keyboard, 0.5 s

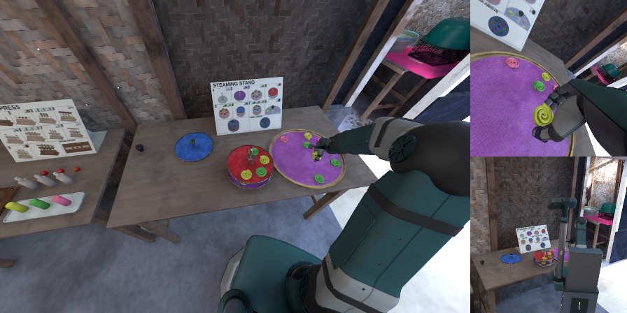R 405 614 476, 0 100 0, 38 0 92, 48, tips 15 14 125, 22 78 125, 4 76 125. Base. Head 24 53. Camera 708, 0 80 60, 100 0 0

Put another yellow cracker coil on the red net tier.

> a107 r18 w37 q12 x15
